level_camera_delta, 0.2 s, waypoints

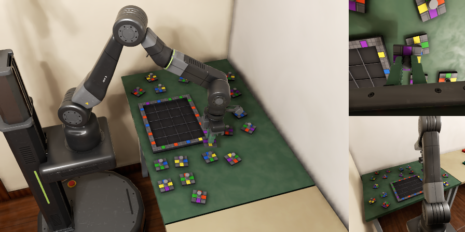R 140 988 921, -6 100 3, 22 4 -97, 14. Base. Camera 1079, 0 69 73, 100 0 0

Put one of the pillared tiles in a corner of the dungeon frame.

R465513583502489502496 B500500500
